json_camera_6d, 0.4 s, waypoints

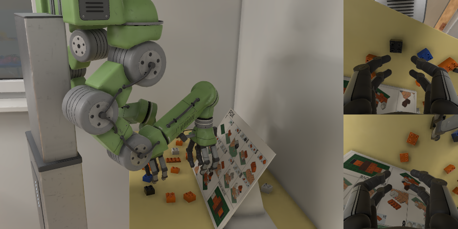R 103 177 1094, -1 94 33, -50 -29 82, 42, tips 18 -29 147, 18 29 147, -18 29 147, -18 -29 147. L -59 221 1172, 12 91 40, -43 -31 85, 43, tips 18 29 147, 18 -29 146, -18 -29 146, -18 29 147. Base. Camera 654, 1 -94 -33
{"right": {"position": [0.103, 0.177, 1.094], "rotation": [-0.867, 0.155, -0.473, -0.498, -0.289, 0.818], "gripper": 0.042, "thumb": [0.018, -0.029, 0.147], "index": [0.018, 0.029, 0.147], "middle": [-0.018, 0.029, 0.147], "ring": [-0.018, -0.029, 0.147]}, "left": {"position": [-0.059, 0.221, 1.172], "rotation": [-0.893, 0.274, -0.358, -0.434, -0.309, 0.846], "gripper": 0.043, "thumb": [0.018, 0.029, 0.147], "index": [0.018, -0.029, 0.146], "middle": [-0.018, -0.029, 0.146], "ring": [-0.018, 0.029, 0.147]}, "base": [0.000, 0.000, 0.000]}

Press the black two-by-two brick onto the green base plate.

{"right": {"position": [0.103, 0.177, 1.094], "rotation": [-0.868, 0.153, -0.473, -0.497, -0.289, 0.818], "gripper": 0.042, "thumb": [0.018, -0.029, 0.146], "index": [0.018, 0.029, 0.146], "middle": [-0.018, 0.029, 0.146], "ring": [-0.018, -0.029, 0.146]}, "left": {"position": [-0.067, 0.236, 1.157], "rotation": [-0.915, 0.248, -0.320, -0.387, -0.304, 0.871], "gripper": 0.042, "thumb": [0.018, 0.029, 0.147], "index": [0.018, -0.030, 0.146], "middle": [-0.018, -0.028, 0.147], "ring": [-0.018, 0.029, 0.147]}, "base": [0.000, 0.000, 0.000]}
